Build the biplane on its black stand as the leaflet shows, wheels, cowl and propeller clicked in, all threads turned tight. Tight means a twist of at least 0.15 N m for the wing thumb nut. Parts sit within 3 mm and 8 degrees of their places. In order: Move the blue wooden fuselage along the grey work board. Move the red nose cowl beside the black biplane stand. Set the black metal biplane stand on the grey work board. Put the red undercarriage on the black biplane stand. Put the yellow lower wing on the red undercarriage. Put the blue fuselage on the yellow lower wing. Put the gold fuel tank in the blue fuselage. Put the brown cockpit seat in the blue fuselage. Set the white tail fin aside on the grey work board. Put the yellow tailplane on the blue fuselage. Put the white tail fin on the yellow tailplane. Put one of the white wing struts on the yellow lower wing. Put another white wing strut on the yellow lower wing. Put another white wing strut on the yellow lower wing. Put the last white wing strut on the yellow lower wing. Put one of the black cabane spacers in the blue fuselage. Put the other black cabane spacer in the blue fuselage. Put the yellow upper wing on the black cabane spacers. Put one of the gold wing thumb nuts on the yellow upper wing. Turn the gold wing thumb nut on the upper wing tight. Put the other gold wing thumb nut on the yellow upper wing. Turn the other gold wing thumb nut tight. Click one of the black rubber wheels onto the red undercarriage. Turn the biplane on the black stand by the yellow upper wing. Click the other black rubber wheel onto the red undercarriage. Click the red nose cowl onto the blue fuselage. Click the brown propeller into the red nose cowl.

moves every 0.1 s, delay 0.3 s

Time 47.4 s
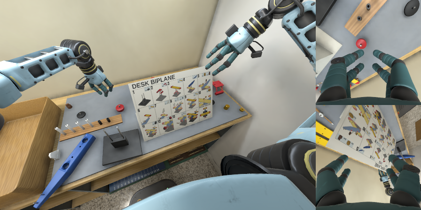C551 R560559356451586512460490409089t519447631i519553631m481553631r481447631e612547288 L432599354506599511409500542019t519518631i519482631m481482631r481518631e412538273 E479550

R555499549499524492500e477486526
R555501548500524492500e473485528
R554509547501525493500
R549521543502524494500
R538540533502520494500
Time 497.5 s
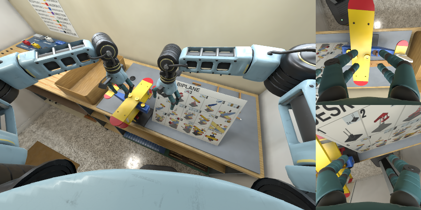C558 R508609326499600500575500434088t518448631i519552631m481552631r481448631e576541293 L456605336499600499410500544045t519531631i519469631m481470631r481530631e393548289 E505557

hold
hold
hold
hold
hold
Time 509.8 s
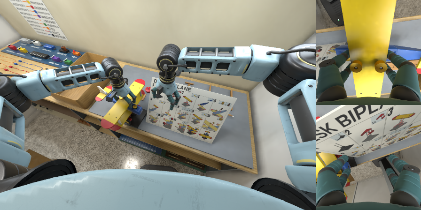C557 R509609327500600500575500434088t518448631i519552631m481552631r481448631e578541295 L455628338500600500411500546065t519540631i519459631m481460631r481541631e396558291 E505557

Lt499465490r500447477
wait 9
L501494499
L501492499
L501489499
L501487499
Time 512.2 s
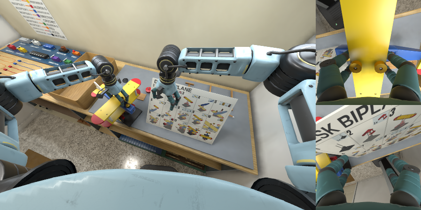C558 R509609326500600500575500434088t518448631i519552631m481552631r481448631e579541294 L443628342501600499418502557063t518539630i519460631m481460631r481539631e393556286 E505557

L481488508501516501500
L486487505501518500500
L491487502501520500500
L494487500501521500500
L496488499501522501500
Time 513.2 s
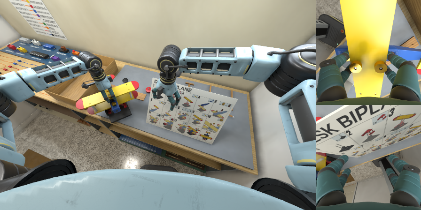C558 R509609326500600500575500434088t518448631i519552631m481552631r481448631e580541294 L430628348500600499459501591063t518539630i519460631m481460631r481539631e391556284 E505557

L497487500501522501500
L498487500501522501500
L499488501501522501500
L500488502501521500500
L501488502500521500500e504494505
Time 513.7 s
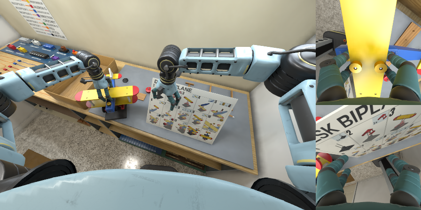C558 R510609326500600500575500434088t518448631i519552631m481552631r481448631e580541294 L428628350500600499494501600063t518539630i519460631m481460631r481539631e391556284 E505557

L501487501500522500500
L501487501501522501500
L501487501501521501500
L501488501501519500500
L501488501501517500500
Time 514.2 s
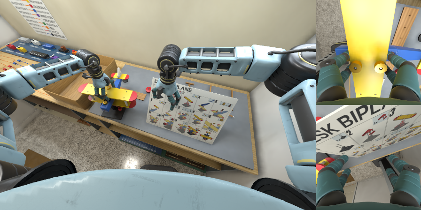C558 R510609326500600500575500434088t518448631i519552631m481552631r481448631e580541293 L427627352499600499528501596063t518539630i519460631m481460631r481539631e392555285 E505557

L501488500501513500500
L501488499501509500500
L502489498
L502490497
L502491496
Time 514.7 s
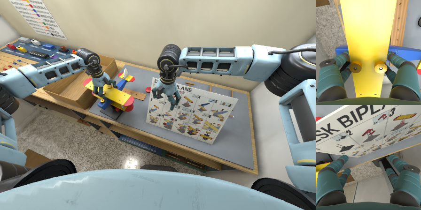C558 R510609326500600500575500434088t518448631i519552631m481552631r481448631e580541293 L427627354499600499550501587063t518539630i519460631m481460631r481539631e393555286 E505557

L502492496
L502493496
L502495496
L502496495
L502497495
L502499495
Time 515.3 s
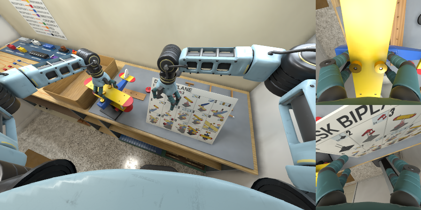C558 R509609326500600500575500434088t518448631i519552631m481552631r481448631e579541294 L426628354499600499551501586063t518539630i519460631m481460631r481539631e393555287 E505557

L502500495
hold
hold
hold
L501498498
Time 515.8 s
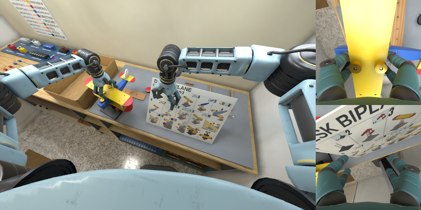C557 R509609326500600500575500434088t518448631i519552631m481552631r481448631e579541295 L426628355500600500551500586062t518539630i519460631m481461631r481539631e393555288 E505557

hold
hold
hold
L501499499
hold
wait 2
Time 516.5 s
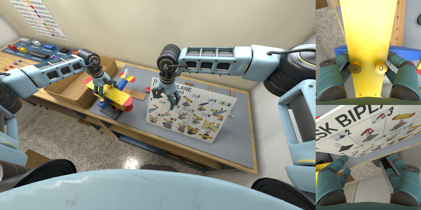C557 R509609327500600500575500434088t518448631i519552631m481552631r481448631e579541295 L426628356499600500551500586062t518538630i519460631m481461631r481538631e393556288 E505557

hold
Lt500482497i500530494m500530494r500471494
Lt500501500i500499500m500499500r500501500
Lt500503500i500498500m500498500r500503500
L501497498t500504500i500496500m500496500r500504500
Lt500510500i500491500m500491500r500510500
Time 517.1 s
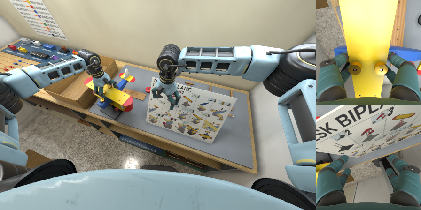C557 R509609327500600500575500434088t518448631i519552631m481552631r481448631e578541295 L426629356499600500551501586063t518539630i519459631m481460631r481539631e393556289 E505557

Lt500513500i500488500m500488500r500513500
Lt501509501i500492500m500492500r500509500
Lt501503501i500497500m500497500r500504500
hold
Li500501500
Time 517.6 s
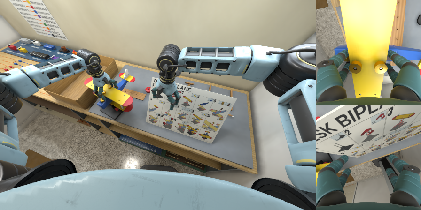C557 R509609327500600500575500434088t518448631i519552631m481552631r481448631e578541295 L426628356499600500551500586088t518552630i519448631m481448631r481551631e393556289 E505557

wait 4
L501498499
hold
hold
hold
L501489497
L502479495
L502469496
L501465497
L501468498
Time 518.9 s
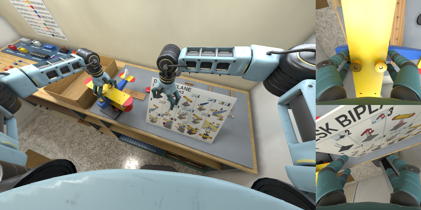C557 R509609327500600500575500434088t518448631i519552631m481552631r481448631e578541295 L426625355499600500551500586088t519552631i519448631m481448631r481552631e392555288 E505557

L501476499
L501486499
hold
hold
hold
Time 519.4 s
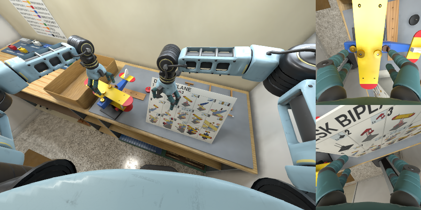C557 R509609327500600500575500434088t518448631i519552631m481552631r481448631e578541295 L426614355499600500551500586088t519552631i519448631m481448631r481552631e391551287 E505557

hold
Lt500502500i500498500m500498500r500502500
Lt500507501i500493501m500494501r500507501
Lt500511500i500489500m500489500r500511500
Lt500511500i500488500m500488500r500512500
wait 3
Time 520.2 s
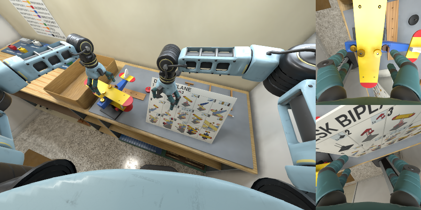C557 R509609327500600500575500434088t518448631i519552631m481552631r481448631e578541295 L426613355499600500551500586105t519561632i519440631m481440631r481560631e391551287 E505557

hold
L490492501500506500500t500494500i500506500m500506500r500494500
L478484503500512500500t500488500i500512500m500512500r500488500
L460474506500519500500i500512500m500511500r500488500
L448467507500524500500t500490499i500511499m500511499r500489499
L446466507500526500500t500490500i500511500m500511500r500489500
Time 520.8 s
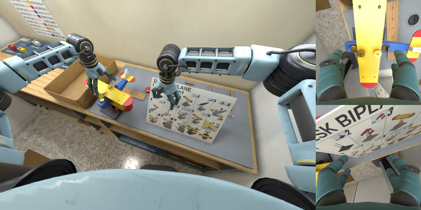C557 R509609327500600500575500434088t518448631i519552631m481552631r481448631e578541295 L424612355499600500554500584109t519562632i519437631m481437631r481563631e390550286 E505557

L452469506500524500500t500489496i500511496m500511498r500489496
L464476504500519501500t500489489i500512489m500512491r500488489
L475482503500513501500t500484483i500515484m500514486r500484484
L487490501500507501500t500486485i500515484m500516483r500485484
Lt500498500i500505499m500505499r500495499
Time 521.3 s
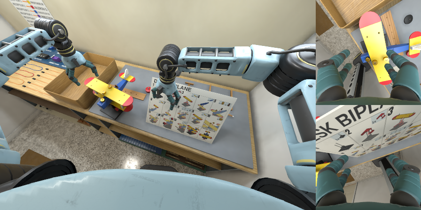C557 R509609327500600500575500434088t518448631i519552631m481552631r481448631e578541295 L405600359500600500578500563076t519546631i519453631m481453631r481547631e388548284 E505557

Lt500491496i500517493m500517492r500483493
Lt500498499i500503499m500502499r500497499
Lt500488492i500515491m500515491r500485491
Lt500485489i500521485m500521485r500479485
Lt500500499i500501498m500500498r500500498
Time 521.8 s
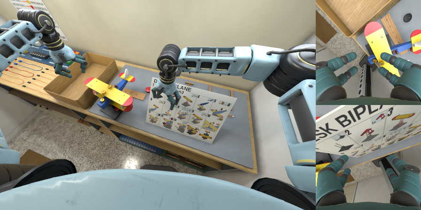C557 R509609327500600500575500434088t518448631i519552631m481552631r481448631e578541295 L398596360500600500585500553036t519527616i519475616m481474617r481525616e388546284 E505557

Lt500509502i500488502m500489501r500513502 B499504496
Lm500484504 B498511488
B497519479
Lr500504501 B497526472
Li500498501 B496533465
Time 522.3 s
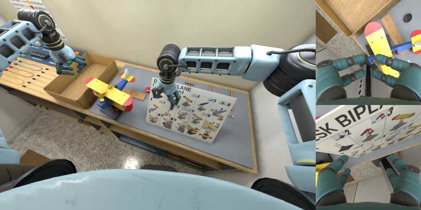C557 R509609327500600500575500434088t518448631i519552631m481552631r481448631e577541295 L398596360499600500585501553029t519524611i519479610m481479611r481521611e387546284 E505557

L498500499 B495539458
B494545451
B494549446
B494553441
B494557438
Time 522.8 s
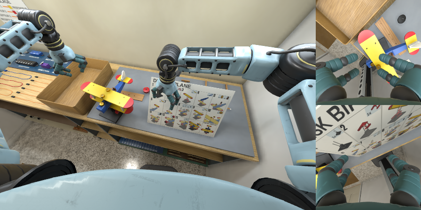C557 R509609327500600500575500434088t518448631i519552631m481552631r481448631e577541294 L398596360500600500585501553039t519527612i519472612m481472612r481528612e386546286 E505557

B493559436
B493560435
B494560434
B494559435
B494557438
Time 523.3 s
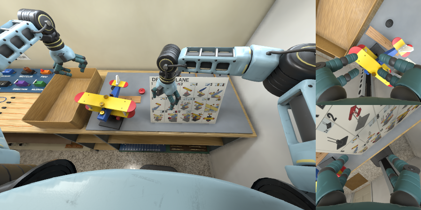C557 R509609327500600500575500434088t518448631i519552631m481552631r481448631e577542293 L398596360500600500585501553039t519527612i519472612m481472612r481528612e387546287 E505557

B494554441
B494550445
B494546450
B495540456
B496534463
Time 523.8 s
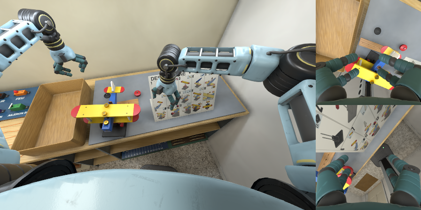C557 R509609327500600500575500434088t518448631i519552631m481552631r481448631e578542294 L398596360500600499585501553039t519527612i519472612m481472612r481528612e388546286 E505557

B496527470
B497520478
B498512486
hold
hold
